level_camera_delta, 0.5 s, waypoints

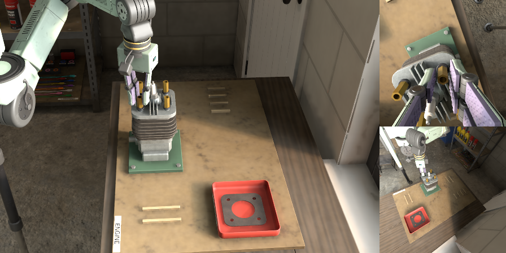R -113 767 1035, -1 100 -1, -94 0 33, 19. Base. Camera 1005, 1 64 77, 100 -2 0

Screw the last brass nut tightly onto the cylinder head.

R499500500500369500500 B500500500
